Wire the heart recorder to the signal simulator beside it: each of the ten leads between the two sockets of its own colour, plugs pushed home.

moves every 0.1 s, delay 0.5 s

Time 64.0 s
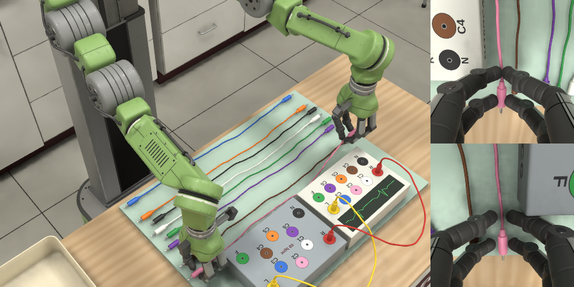C549 R492766393501600501566500425005t519489646i518510647m482513647r482485647e447694455 L581750473499600499435500576000t518506648i518492648m482488646r482510647e528686530

Rt500507499i500493499m500500499r500502499
Rt500505498i500493497m500494498r500507498
Rt500508496i500488494m500488495r500512495
R498504502501500500500t500510495i500487494m500486495r500513495
hold
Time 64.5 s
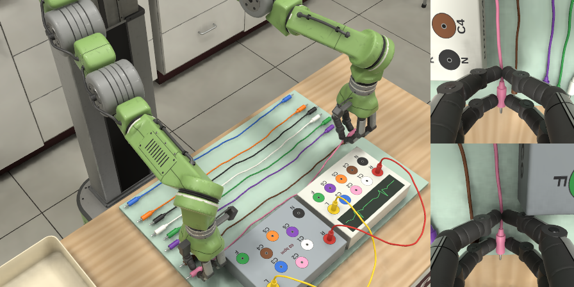C549 R492766393501600501566500425000t519493648i518507648m482510648r482485648e447694455 L581750473499600499435500576000t518506648i518492648m482488646r482510647e528686530

Rt500509496
hold
hold
hold
hold
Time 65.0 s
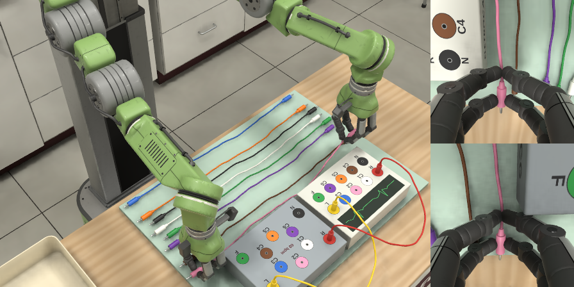C549 R492766392501600501566500425000t519494648i518506648m482508647r482486647e447693455 L581750473499600499435500576000t518506648i518492648m482488646r482510647e528686530

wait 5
R499500503
R499493503
R500486504
R501481503
R500485504
hold
hold
hold
hold
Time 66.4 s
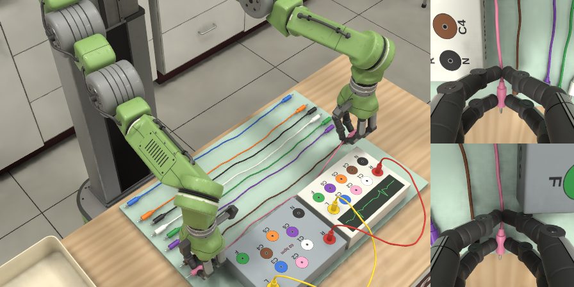C549 R493762393501600501566500425000t519494648i518506648m482509647r482487647e447693456 L581750473499600499435500576000t518506648i518492648m482488646r482510647e528686530

R499499501
hold
hold
hold
R499489502 L499491499500497500500
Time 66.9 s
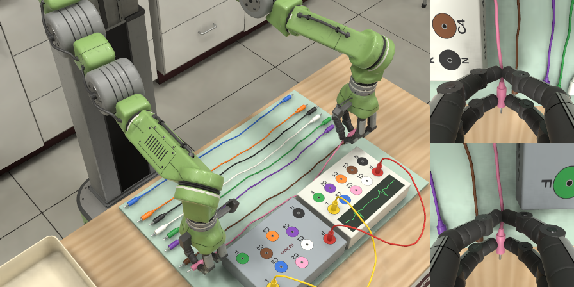C549 R493760393501600501566500425000t519494648i518506648m482509647r482487647e447693456 L581750473499600499435500576000t518506648i518492648m482488646r482510647e528686530

R500478501500501500500 L500482495500492500500
R504466500501506498500 L501471490498485501500
R508460498503512497500e505479492 L501468488497479503500
R514461496504519494500 L502469486494475504500e510480494
R518467494504524493500 L502474486492473505500e508490497
R520474494504527491500 L503480487491473504500e506497499
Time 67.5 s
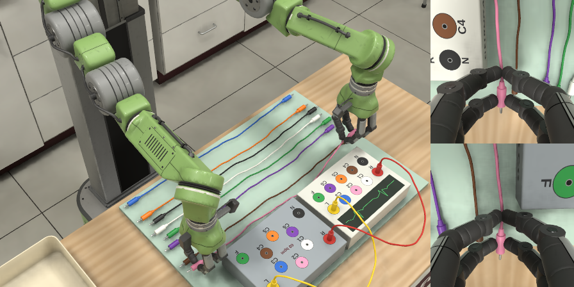C549 R493756393501600501565500424000t519494648i518506648m482509647r482487647e447692456 L582747472499600499431500572000t518506648i518492648m482488646r482510647e528684529

R520476494504528490500 L503482488491473504500
R519478495503528490500 L502483489490474503500
R519478495501528490500 L500483490490475502500
R518480496500528490500 L500485490490476500500
R518480496499528490500 L500485490490476499500
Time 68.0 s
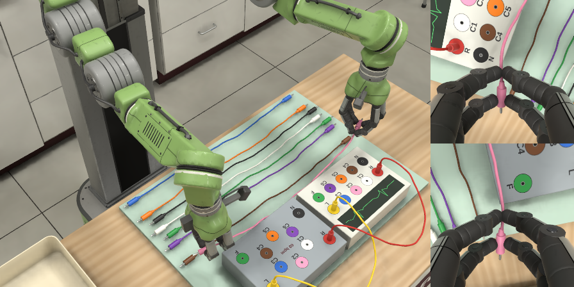C549 R501739390513599505536500407000t519494648i518506648m482509647r482487647e449681452 L583734464495599487407500537000t518506648i518492648m482488646r482510647e531677528

R519482496498527489500 L500487490489476499500
R520483496497527489500 L499487489488476498500
R520485497495527488500e502516514 L499489488488477497500
R522485499494526488500e504519517 L498490487487477495500e492510502
R524488501492525487500e503511509 L496493485486478493500e480522505
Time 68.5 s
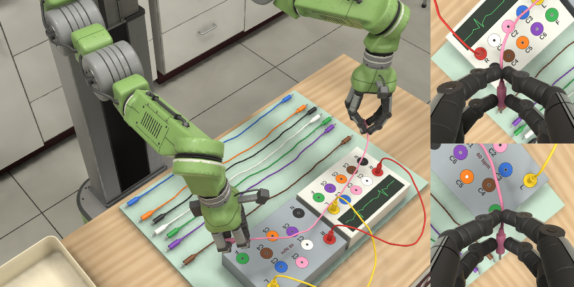C549 R512729387531595496487500401000t519494647i518506648m482509647r482487647e448679453 L584726458502595470400500493000t518506648i518492648m482488646r482510647e528678531

R528490502489523485500e503503512 L495496482484480491500e477528505
R531502505485517483500 L492505478481485489500
R534510508482510481500 L491512475479491486500
R532520511480503479500 L490521477477497483500
R527525511479499478500 L491526480476501482500
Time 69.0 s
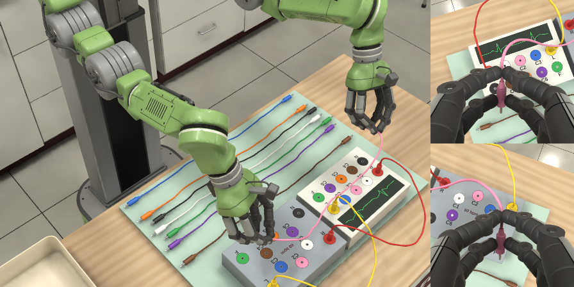C549 R524721384542586471444500417000t519494647i518506648m482509647r482487647e449685461 L585720450524586455412500453000t518506648i518492648m482488646r482510647e520686535

R517530510479497478500 L491530487475502482500
R509530508478498478500 L492532493475502482500
R500531507479499478500 L493533500476501482500
R495530507480499479500 L495532505477500483500
R494522504485500485500e495513504 L496524505483500487500e495526507
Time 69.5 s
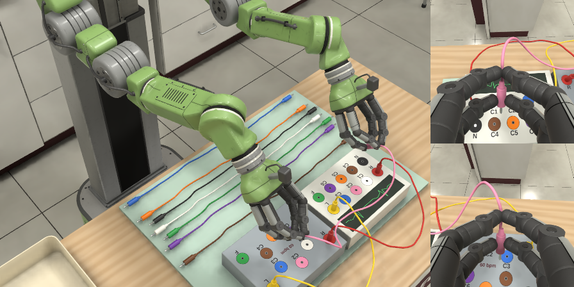C549 R539724386558560445431501428000t519494647i518506648m482509647r482487647e447702475 L582725439547560435419499441000t518506648i518492648m482488646r482510647e507705542

R495514502491500491500 L497515503490501492500
R497507501494500495500 L497509500494501495500
R497506502495500496500 L498507502495500496500
R497504502497500497500 L499505503496499497500
L500500503
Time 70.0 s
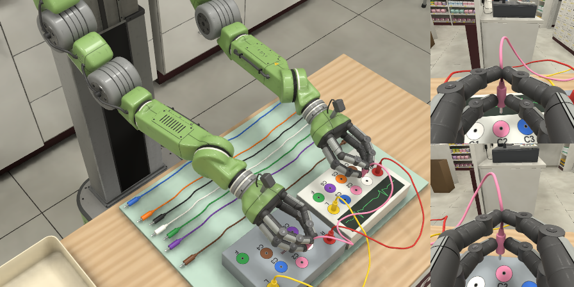C549 R542738390573514434433501426000t519494647i518506648m482509647r482487647e440716483 L579739436557514419418499442000t518506648i518493648m482488646r482510647e500722551

R499500501 Le499514501
Le499514501
hold
hold
hold
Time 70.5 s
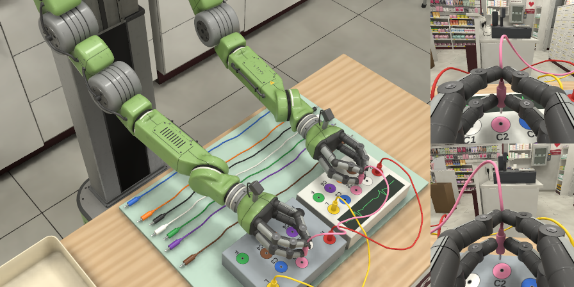C549 R541741390574502433433500426000t519494647i518506648m482509647r482487647e440718482 L579742437557502418418500443000t518506648i518493648m482488646r482510647e500725551

hold
hold
hold
R500504501497500501500 L498504501501500500500
R500509501494500503500 L497509500
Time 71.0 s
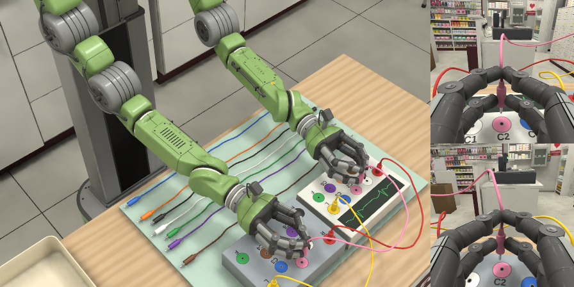C549 R541741390574502433433500426000t519494647i518506648m482509647r482487647e440718482 L579742437557502418418500443000t518506648i518493648m482488646r482510647e500725551

R500511501495500503500 L498510500
R499509501 L499508500
R499506501499500500500 L499507501
R499506502 L498506501
R499503502 L499503501
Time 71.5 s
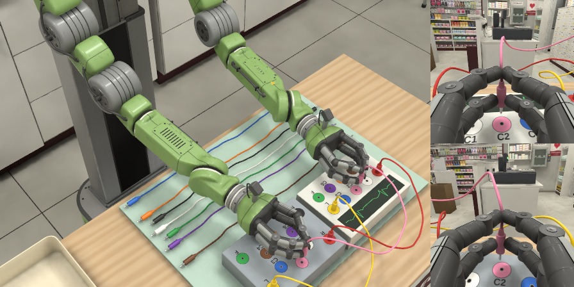C549 R542743390574501433433496426000t519494647i518506648m482509647r482487647e441718482 L578744437557503418418500443000t518506648i518493648m482488646r482510647e500725550

R499501501 L499501501501500501500
hold
L499500500500500500500
hold
hold
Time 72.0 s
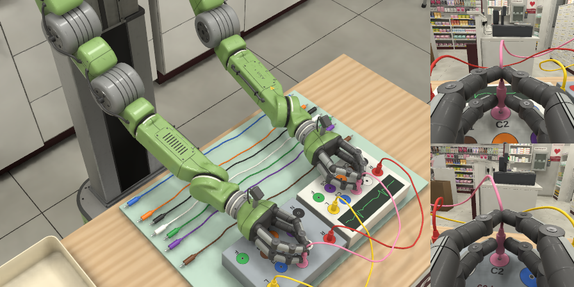C549 R542747390574500433433493426000t519494647i518506648m482509647r482487647e442718481 L578748437557502418418500443000t518506648i518493648m482488646r482510647e500725550

hold
hold
R499502501 L499502501
R499505501 L499505501
R500507501 L500507501
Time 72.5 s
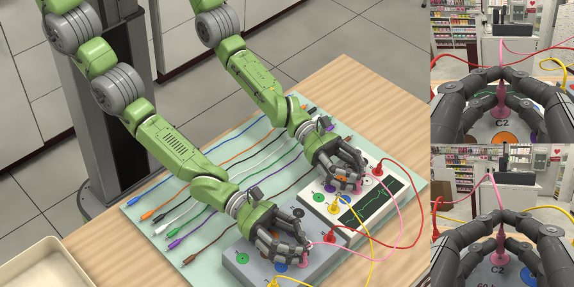C549 R542747390574500433433493426000t519494647i518506648m482509647r482487647e442717481 L578748436557503418418500443000t518506648i518493648m482488646r482510647e500725549

R500507500 L500507500
L499506501
R499505501
hold
hold
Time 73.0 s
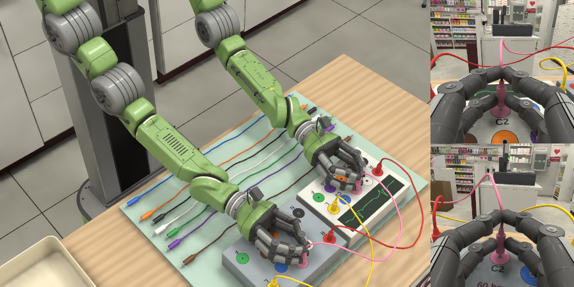C549 R541748390574500433433494426000t519494647i518505648m482509647r482487647e443717480 L578749437557503418418500443000t518506648i518493648m482488646r482510647e501725549

R499502501500500500500i500488494 L499502500
R499500501t500504497i500493496m500492496r500508497 L498500501500500500500t500495497i500507496m500506497r500494497
Rt500496499i500503498m500501499r500502499 Lt500504498i500498498m500500499r500501499
R500499500t500490499i500510499m500507499r500497499 L499499501t500510499i500492499m500496500r500506500
R500495500502500499500t500489500i500512500m500508500 L500494500t500511499i500490499m500496500r500507500
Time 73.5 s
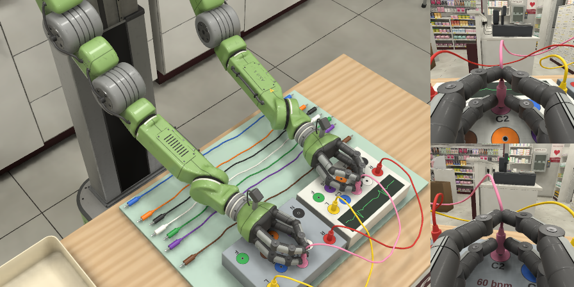C549 R542748390574499433433493426000t519494647i518505648m482509647r482487647e443717480 L578749437557502418418500443000t518506648i518493648m482488646r482510647e501725549

R501489499504500499500t500492500m500507499r500497499 L501488499500500501500t500508500i500491500m500496500
R502485499505500499500t500497500i500504500m500504500r500498500 L501483498t500503500i500496500r500503500
R502486500505500499500m500501500 L501484499501500501500m500499500r500501500
R501491501r500500501 L500490500
L500495500500500500500
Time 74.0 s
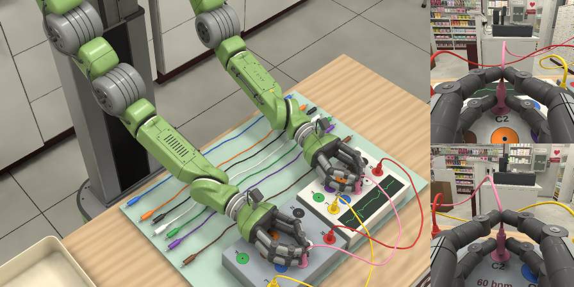C549 R542748390574500433433494426010t519486646i518512646m482514647r482485646e443717480 L578749437557502418418500443010t518514646i518487646m482485646r482514646e501725549

L499499500
hold
hold
hold
hold
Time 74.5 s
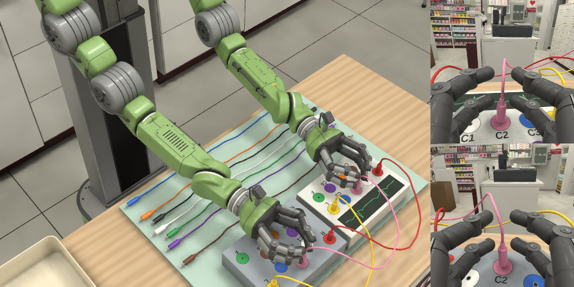C549 R543744389574503433433500426017t519483647i518516646m482517647r482483647e442717481 L579744436557504418418500443018t518517646i518483646m482483646r482517646e500724550

hold
hold
Rt500501500i500499500m500498500r500502500 L500499501t500499500m500501500r500499500
Rt500505500i500495500m500495500r500506500 Lt500496500i500504500m500504500r500495500
L500499502
Rt500505500i500495500m500495500r500506500 Lt500496500m500504500r500495500
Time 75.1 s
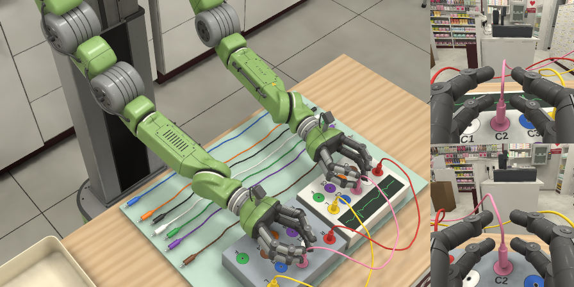C549 R543744389574503433433500426017t519483647i518516646m482517647r482483647e442717481 L579744436557504418418500443018t518517646i518483646m482483646r482517646e500724550

Rt500505500i500495500m500495500r500506500 Lt500496500i500504500m500504500r500495500
Rt500505500i500495500m500495500r500506500 Lt500496500i500504500m500504500r500495500
Rt500505500i500495500m500495500r500501499 Lt500496500i500504500m500504500r500495500
Rt500505500i500495500m500500499r500501499 Lt500496500i500504500m500504500r500494499
Rt500503499i500495498m500493497r500509497 L499500500t500496500i500504500m500499500r500500499
R499500501t500510495i500485492m500482491r500521491 L499501500t500496500i500504500r500500499
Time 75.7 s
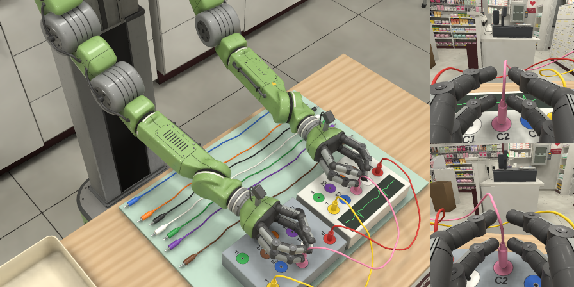C549 R543744389574503433433500426006t519489647i518511647m482511647r482490647e442717481 L579744436557503418418500443008t518512646i518487646m482487646r482512647e500724550

R499501501t500518489i500474483m500471484r500531483 Lt500499500i500502500m500502499r500498499
R499502501t500523486i500467478m500464477r500537476 L499502501t500495497i500508496m500511496r500488496
R499505501501499500500 L499505501t500493496i500511494m500514494r500486494
R499509501m500464477 L499509502i500512494m500515494r500485494
R498514501 L499513502t500486493i500521489m500525488r500475487
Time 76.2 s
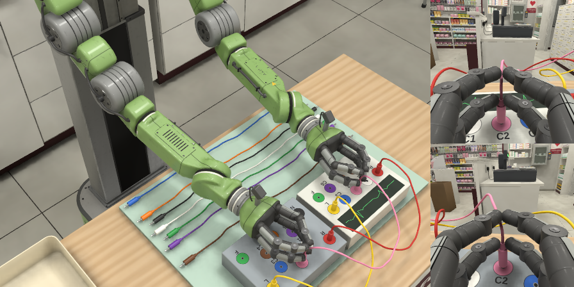C549 R543744389574503433433500426000t519494647i518507647m482510647r482491647e442717481 L579744436557503418418500443000t518507646i518492646m482489647r482509647e501724550

R498519502 L499518502t500478486i500531479m500535478r500465477
R498520502 L499519501
R498522502 L499522502t500479487
R498523501 L499522502503500501500
hold
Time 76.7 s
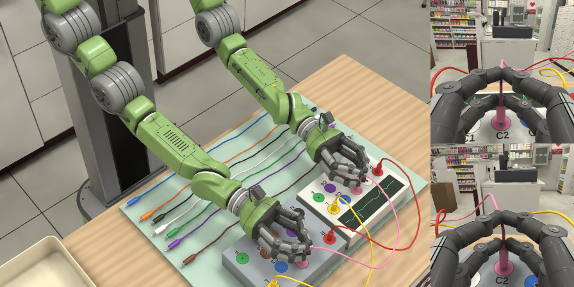C549 R543744389574502433433501426000t519495646i518505645m482510646r482493647e443716480 L579744436557502418418500443000t518505646i518494646m482490646r482508647e501724549

hold
R499511501501500502500t500521487i500469480m500464478 L500511501502500501500i500530480m500533479r500466478
R499501501500500500500t500514491i500478486m500473485r500526484 L500502501500500500500t500487492i500521487m500525486r500475485
R500500500t500500498i500496497m500491495r500507495 L500500501t500501499i500504497m500507496r500493496
Rt500490501i500510501m500505500r500492500 Lt500511501i500491501m500494500r500507500
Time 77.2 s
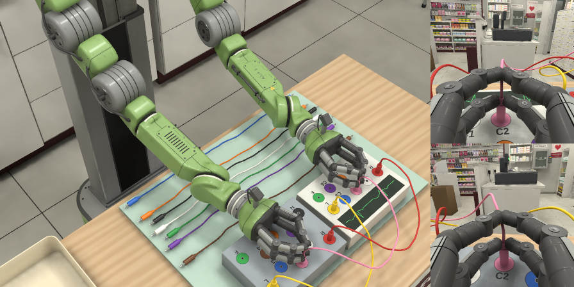C549 R543745390575500433433501425000t519495646i518505645m482510646r482493647e444715478 L579746436557500418418500443000t518504645i518495645m482491646r482508646e502724547

Rt500489501i500512501m500508500r500490500 Lt500511501i500489501m500492500r500509500
R497499503m500508501r500490501 L498499503i500490502m500492501r500509500
R493494507501500501500i500506501m500506500r500494500 L494495508502500501500t500504501m500494501r500507500
R488490511503500503500m500502500r500499500 L490490513504501502500m500498501r500502501
R487487513504500505500m500499500 L489487515506501504500m500501500
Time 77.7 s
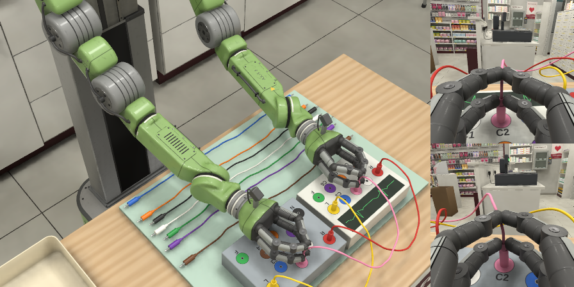C549 R543745389575500433433501425000t519493645i518505645m482510646r482492646e443717480 L579745436557499418418500443000t518507645i518494645m482490646r482509646e501725549

R489486511505500507500m500499500 L491485513507500505500m500501500r500498500
R492486508506500507500 L493486509508500505500
R493487506507500507500 L495488507508500505500
R492488505507500508500 L495488508508500506500
R490489506507500508500 L495489509508500506500
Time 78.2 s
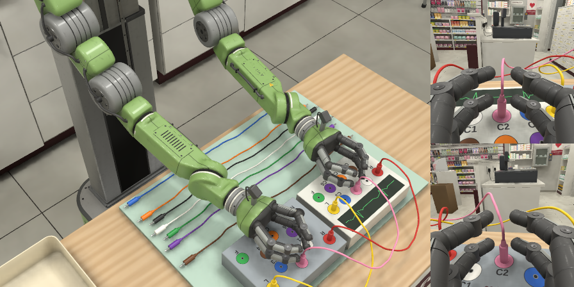C549 R540744392574504433433501426017t519483646i518516646m482518646r482483647e437719485 L577744439557504418418500443016t518517647i518484646m482482647r482518647e497726555

R489488507507500508500 L495488510509500506500
R489488507507500508500 L495488511509500506500
R490488506507501508500 L496488511509499506500
R487489507508501509500 L496490512510499507500
R476488510513502514500 L495487521515498511500
